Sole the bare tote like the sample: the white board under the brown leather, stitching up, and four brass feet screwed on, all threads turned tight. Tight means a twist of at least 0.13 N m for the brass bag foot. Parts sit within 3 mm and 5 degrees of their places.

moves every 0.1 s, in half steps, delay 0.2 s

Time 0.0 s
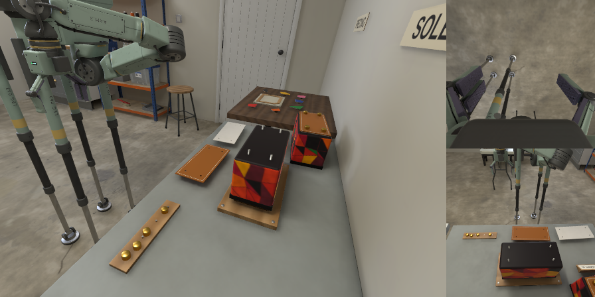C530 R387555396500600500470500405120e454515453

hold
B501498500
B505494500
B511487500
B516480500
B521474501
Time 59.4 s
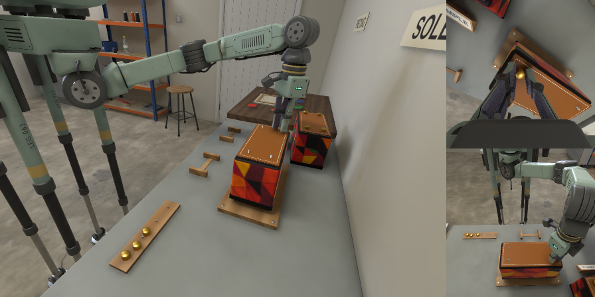C530 R547561396500600500501500400016e476523447

R500500500500464500500
R501502502500416500500
R500500500500392500500
R500500500500382500500
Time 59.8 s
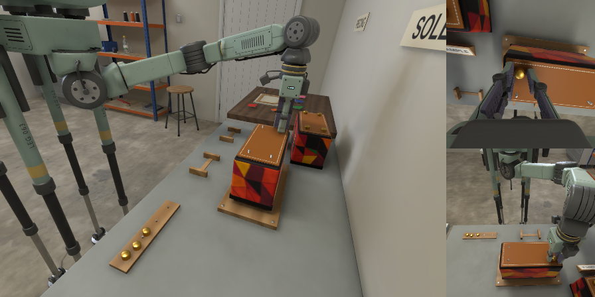C530 R547561396500600500483500401024e476523447

R500500500499378498500
R503500501499378498500
R501500502500382500500
R500500500498382501500
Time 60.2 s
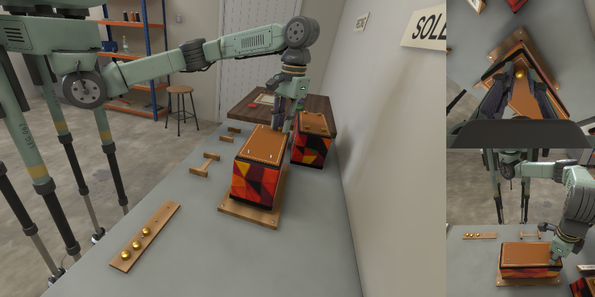C530 R547561396500600500571500430024e475520447

R500500500500380500500e493480500
R501500502500376500500
R500498500500380500500
R500500500500380500500
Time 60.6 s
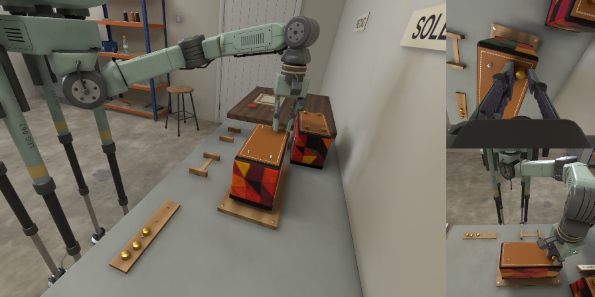C530 R547561396500600500599500511024e474517447

R498500501500380500500
R498500501500380500500
R500498500500378500500
R500500500500382500500
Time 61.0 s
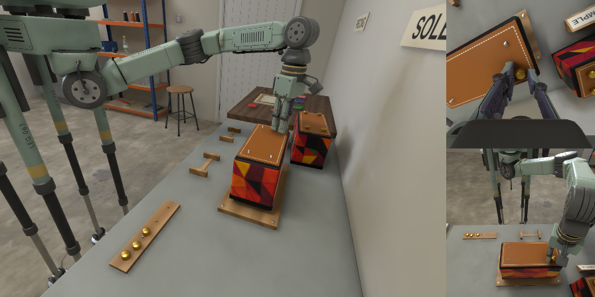C530 R547561396500600500553500585024e473513446

R500500500500378500500
R498500501500378500500
R498500501500378500500e498496501
R499500498500378500500
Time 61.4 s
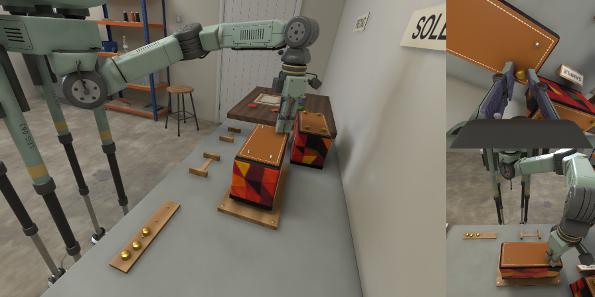C530 R547561396500600500479500598024e472510446

R500502500500380500500e497496499
R500498500500378500500e501506502
R500500500500380500500
R502500499500384500500
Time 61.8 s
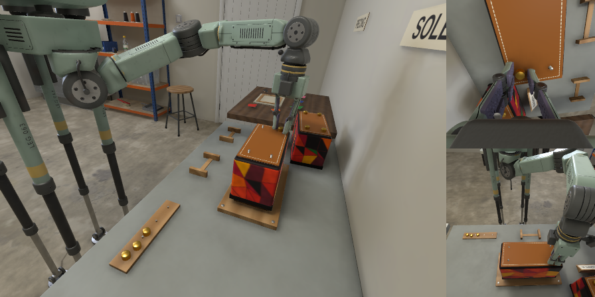C530 R547561396500600500410500544024e472509445

R499498498500396500500
R500500500500434500500
R500500500500476500500
hold
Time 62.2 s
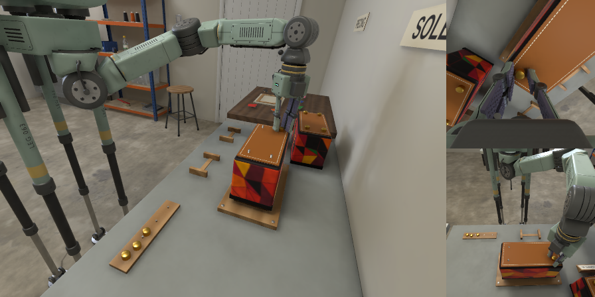C530 R547561396500600500410500456024e471507445

hold
R500500500500530500488
R500500500500562500500
R501502502500592500500
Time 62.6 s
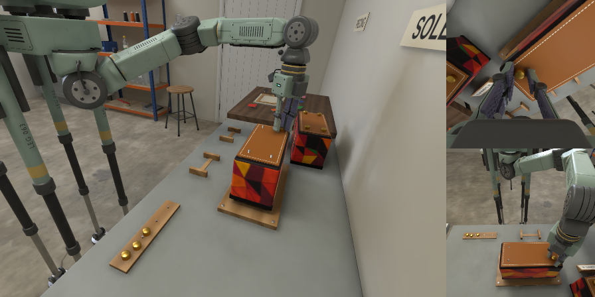C530 R547561396500600500412500452024e471507445

R500500500500610500500
R498500501500618500500
R500500500500620500500
R500500500500620500495
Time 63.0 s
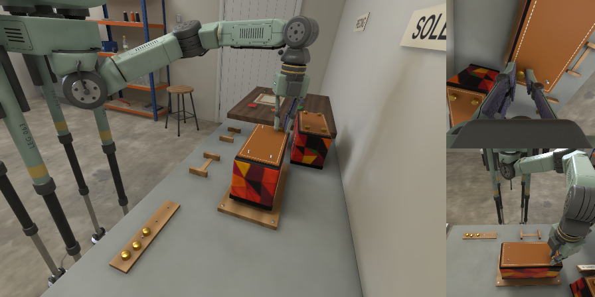C530 R547561396500600500401500512016e472510445

R500500500500624500500
R500500500500622500500
R500500500500622500500
R500500500500618500500
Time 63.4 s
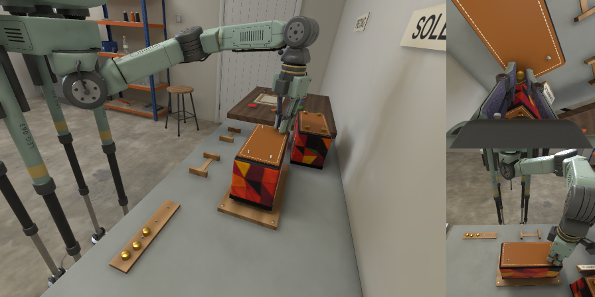C530 R547561396500600500447500585016e473513446

R500500500498622501500
R499500498498622501500
R499500498500618500500
R499500498500618500500
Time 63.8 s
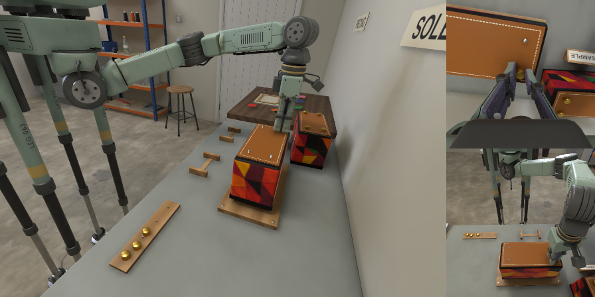C530 R547561396500600500534500594016e474517447

R499502498500622500500
R499502498500624500500
R499502498501620502500
R499502498501620502500
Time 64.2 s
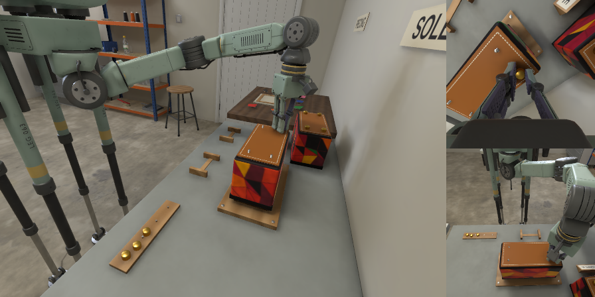C530 R547561396501600500598499521016e475520447

R499502498499620503500
R499502498498620501500e498496501
R499502498500620500500
R499502498500622500500
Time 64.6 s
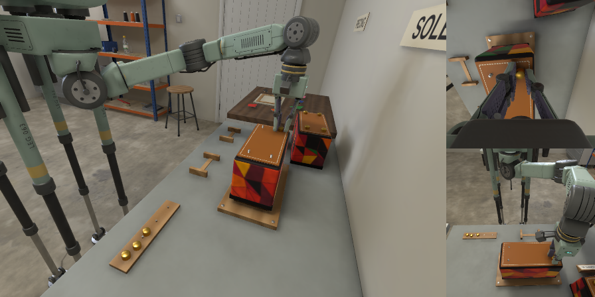C530 R547561396500600500584500446016e476522447

R499502498501620502500
R497502499500614500500
R497502499500598500510
R499500498500538500508
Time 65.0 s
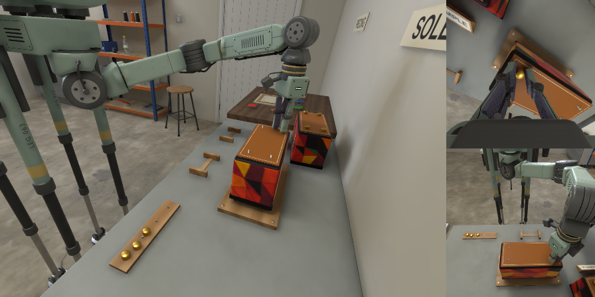C530 R547561396500600500501500400016e476522447

R500500500500468500500
R500500500500416500500
R500500500500392500500
R500500500500382500500
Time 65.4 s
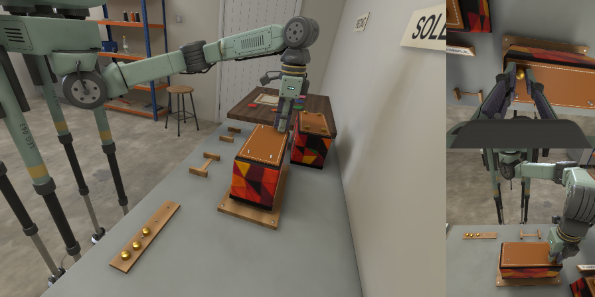C530 R547561396500600500490500401016e476522447

R500500500500382500500
R500500500500380500500
R501500502498382501500
R501500502498382501500
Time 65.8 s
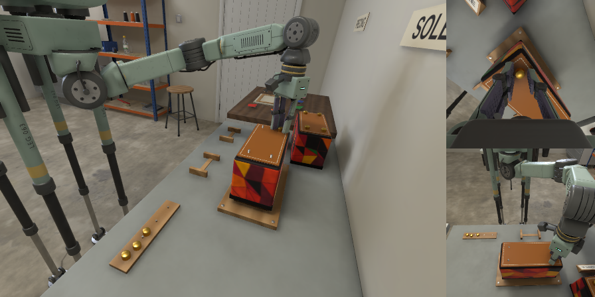C530 R547561396500600500570500429024e475520447

R501500502500384500500
R500500500500384500500
R500500500500382500500
R500500500500380500500
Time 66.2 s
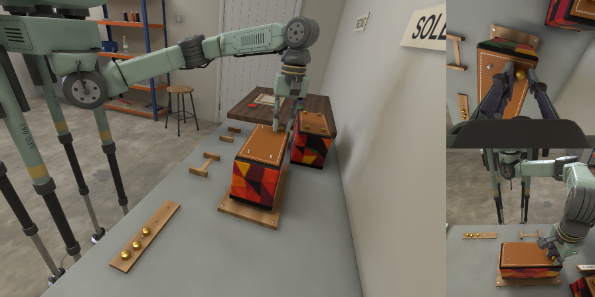C530 R547561396500600500600500497024e475518447

R500500500500378500500
R498500501500382500500
R498500501500384500500
R500498500500382500500
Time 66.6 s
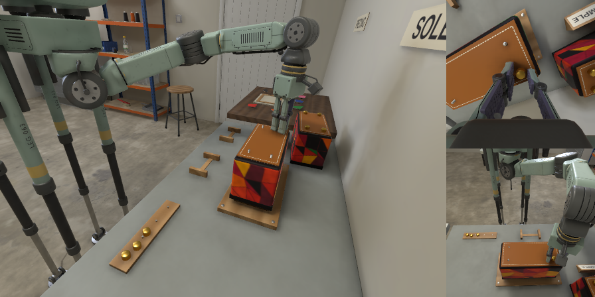C530 R547561396500600500557500582024e473514447

R500500500500380500500
R500500500500380500500
R498500501500380500500
R500500500500380500500e500498500
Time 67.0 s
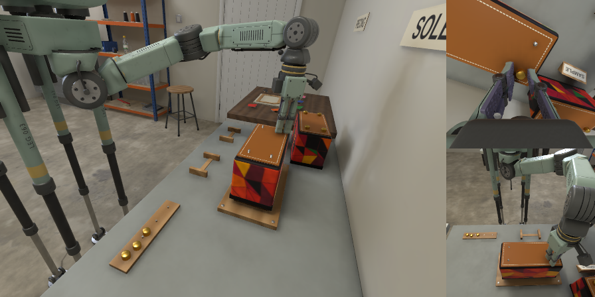C530 R547561396500600500474500596024e472510446

R499498498500382500500
R500502500500382500500e500502500
R499500498500380500500e503506501
R500500500500384500500
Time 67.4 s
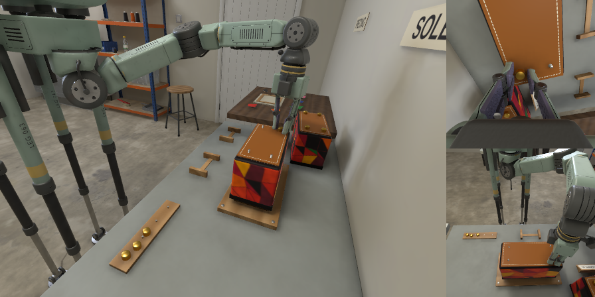C530 R547561396500600500414500550024e472509446

R500498500500398500500
R499500498500436500500
R500500500500476500500
hold
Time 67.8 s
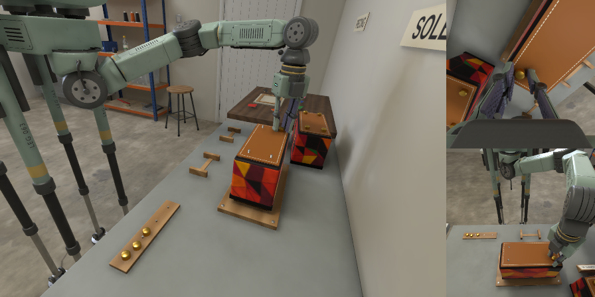C530 R547561396500600500405500469024e471508445

hold
R500500500500524500476
R500500500500550500500
R500502500500578500500
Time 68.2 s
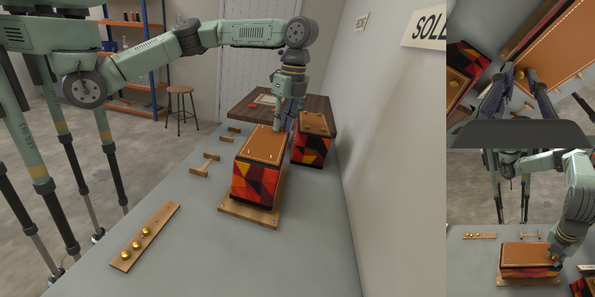C530 R547561396500600500408500461024e471508445

R498500501500598500500
R498500501500606500500
R500500500500608500500
R500500500501610502500
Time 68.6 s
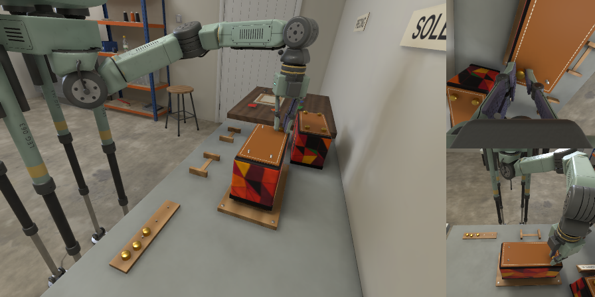C530 R547561396500600500402500521016e472511446

R500500500500612500500
R500500500500608500500
R500500500500608500500
R500500500500610500500
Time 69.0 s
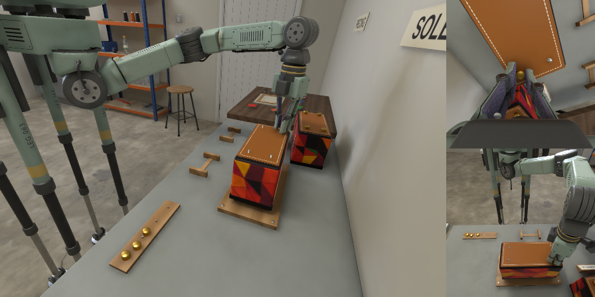C530 R547561396500600500448500585015e473514447

R500500500500610500500
R500500500500612500500
R500500500500610500500
R500500500500610500500
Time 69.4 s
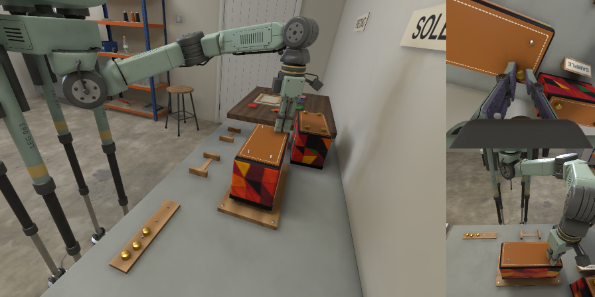C530 R547561396500600500516500599015e474517447

R500500500500610500500
R499500498500608500500
R499500498500608500500
R499500498500606500500
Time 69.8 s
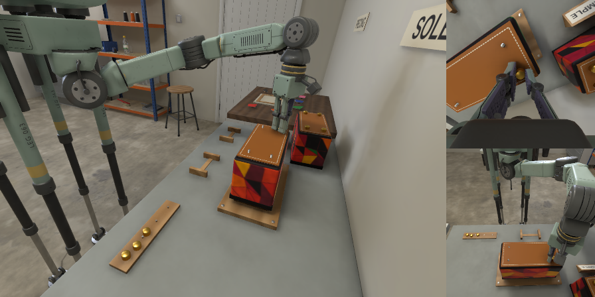C530 R547561396500600500583500556015e475519447

R499500498500598500500
R499500498500588500500
R499500498500572500500
R499500498500552500500
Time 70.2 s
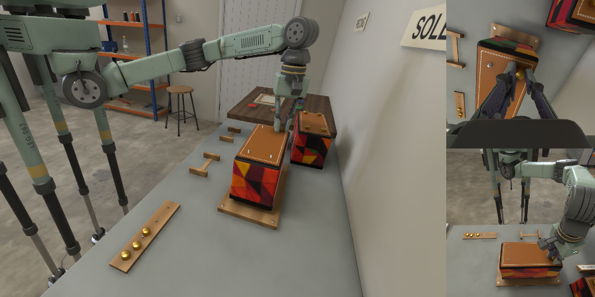C530 R547561396500600500597500475015e476522447

R499500498500534500500
R499500498501518502500
hold
R500500500500502500500
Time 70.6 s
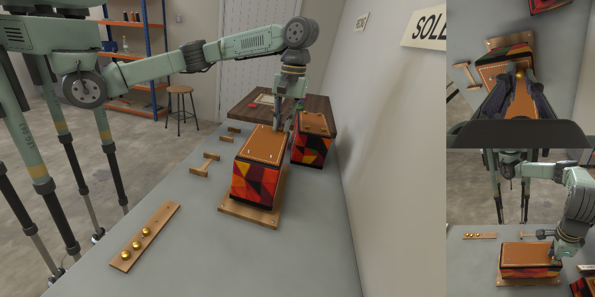C530 R547561396500600500583499445016e476522447

hold
hold
R499500498500526500500e497488499
R499500498500556500500
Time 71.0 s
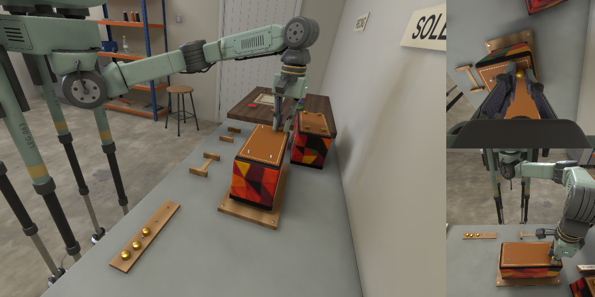C530 R547561396500600500582500442015e476522447

R499500498500580500500
R499500498500592500500
R499500498500588500500
R500500500500572500500
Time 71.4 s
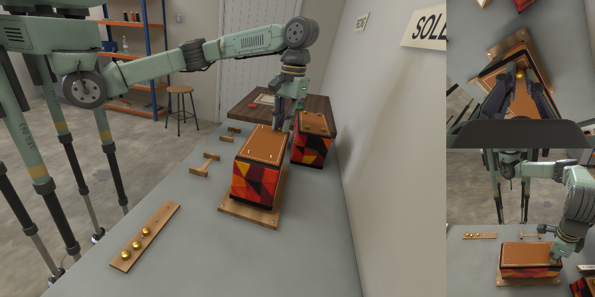C530 R547561396500600500557500418016e475521447

R500500500500552500500
R499500498500536500500
R499500498500520500500
hold
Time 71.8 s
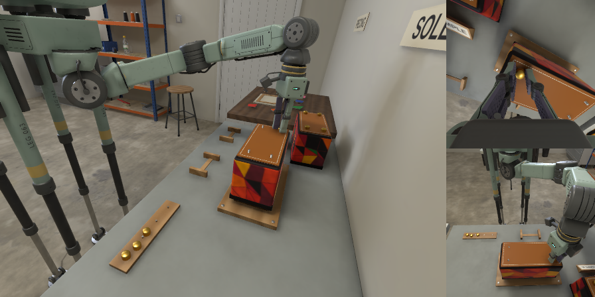C530 R547561396500600500507500400016e476522447

hold
R500500500501500502510
hold
hold
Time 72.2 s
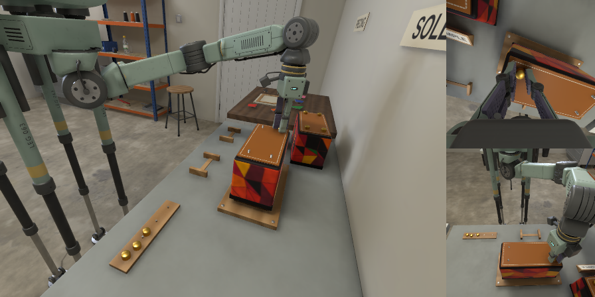C530 R547561396500600500498500400015e476523447

hold
hold
hold
R493482495500496500500
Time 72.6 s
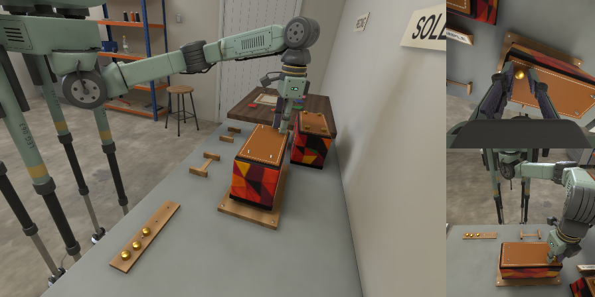C530 R547561396500600500498500400026e476522447

R484468488500490500500
R461468469500482500500
R438480453500474500500
R425490442500470500500
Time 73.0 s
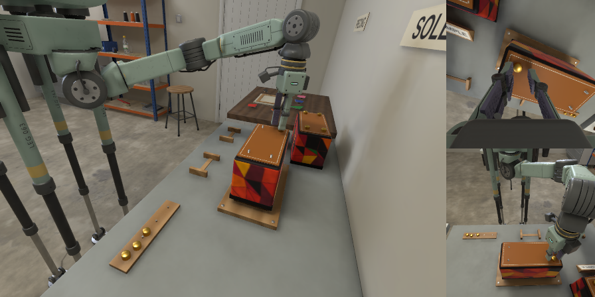C530 R544557394500600500503500400026e476521447

R417496437500470500500
R416498435498470501500
R417498437498470501500
R414500434498470501500
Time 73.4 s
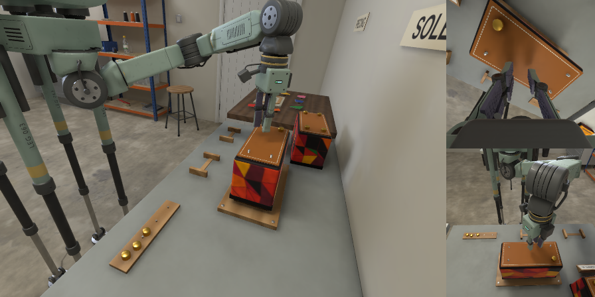C530 R528555381501600501524500403026e473518449

R414500434498470501500e497476488
R416500435499470503500e497472483
R416504435499470503500
R416510435498470501500
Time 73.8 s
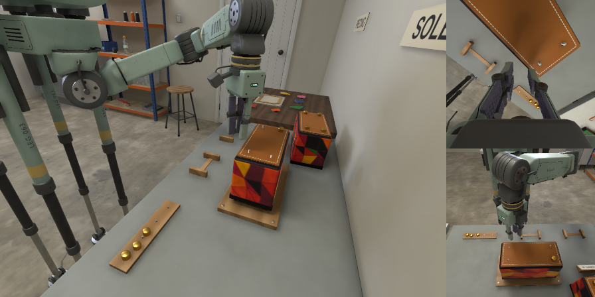C530 R508555366501600500548500412026e472512447

R417518437498470501500
R418528438500470500500
R424540440499470503500e524518461
R429550444499470503500e529530458
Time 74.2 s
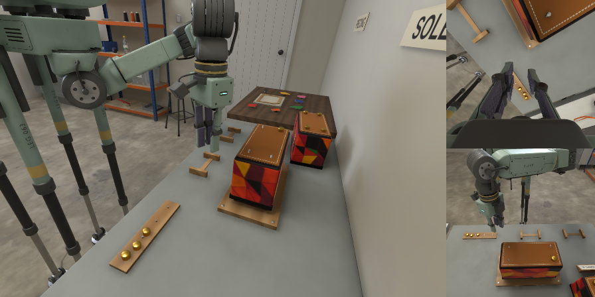C530 R490559352501600500566500425026e473508440

R432556447498470501500e522516458
R431560448500470500500e519508452
R434560450500472500500e527534447
R437564451498472501500e526538446
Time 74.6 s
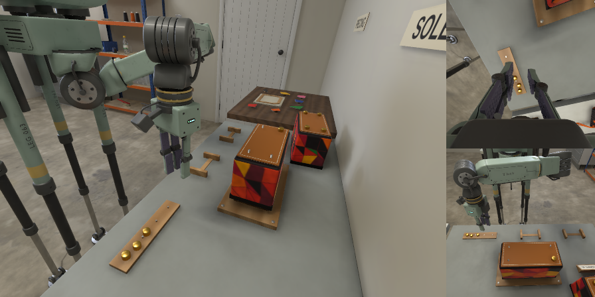C530 R477569342501600500579500439026e478511433

R441568453498470501500e519526445
R455564466498474501500
R468558477498480501500
R485546490500488500500
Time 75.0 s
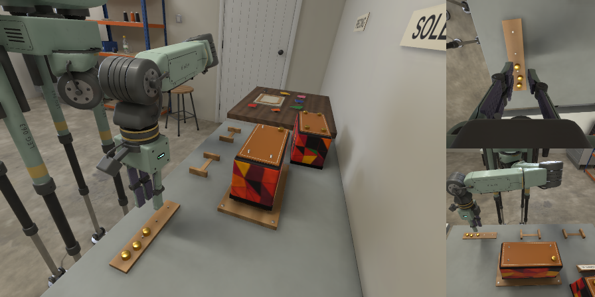C530 R462585331500600500591500459026e483518419

R496532498
R500518500
hold
hold
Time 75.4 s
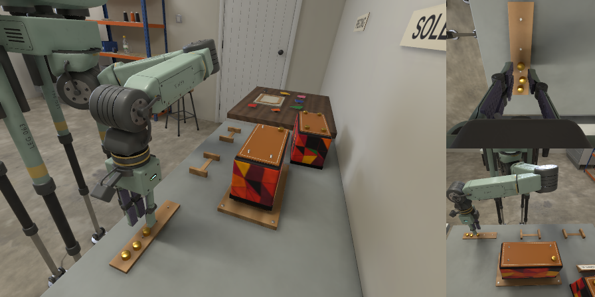C530 R461592330500600501593500464026e484520416

hold
hold
R502514499
R502528499
R501534497498500501503
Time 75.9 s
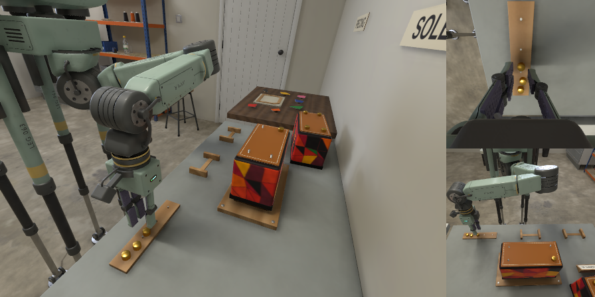C530 R461593330500600500593500464026e484521416

R499530498
R500524500
R500516500
R500508500
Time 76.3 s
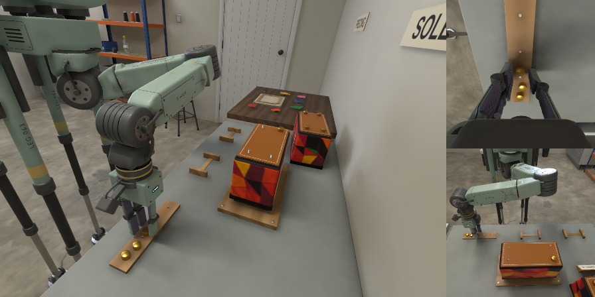C530 R461600329500600500593500464029e485524415

hold
hold
R500500500500500500484
hold
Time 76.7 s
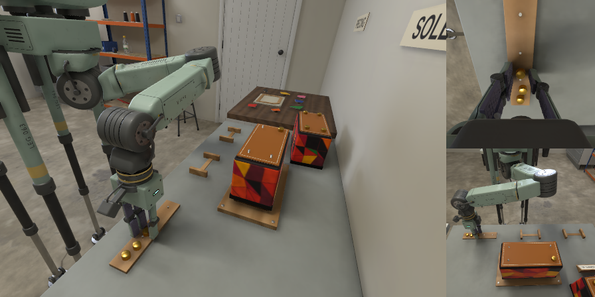C530 R461601329500600500593500464029e485525415

hold
hold
hold
hold
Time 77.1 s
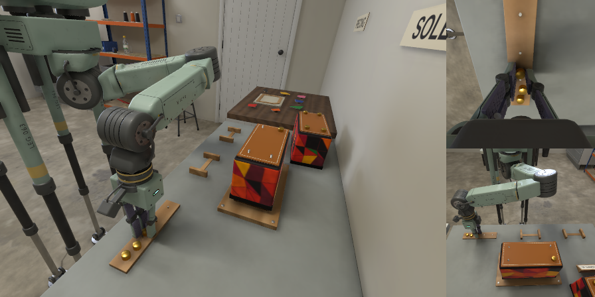C530 R461601329500600500593500464016e485525415

R500500500500500500495
hold
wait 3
R501482502
R504462502
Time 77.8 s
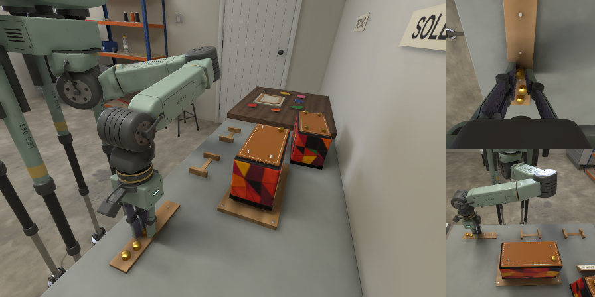C530 R461601329500600500593500464016e485525415

R514442513
R527434526500496500500
R538432538500482500500
R544434544502466499500
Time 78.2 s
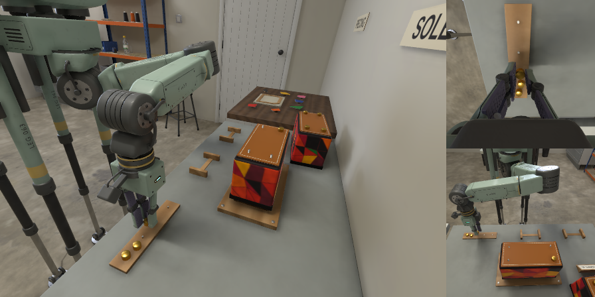C530 R463592331500600499593500464016e484521418

R548436547502446499500
R550436550501428502500e483490554
R549438548501418502500e483496551
R550440547500412500500e478482545
